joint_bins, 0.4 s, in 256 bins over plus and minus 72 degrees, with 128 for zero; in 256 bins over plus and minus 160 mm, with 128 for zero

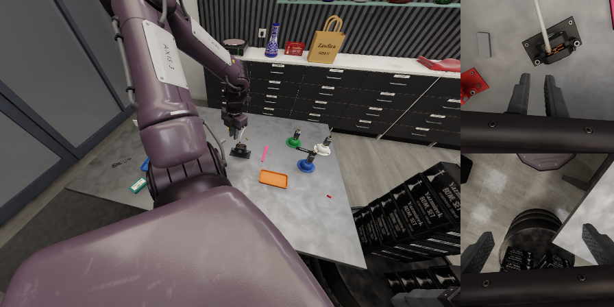R joints 163 32 -116 134 -56 54 -166, 295 -86 316, 0 0 -100, 0 100 0, 110. L joints 2 132 -43 110 -40 27 -53, 296 560 126, 0 0 -100, 38 -93 0, 17. Torso joints 745. Base. Head 68 49. Camera 83 75 604, 25 61 -75, 93 -38 0

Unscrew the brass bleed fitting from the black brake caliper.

128 128 128 128 128 128 128 255 119 128 131 126 135 129 96 40 128 128 128 128 128 128
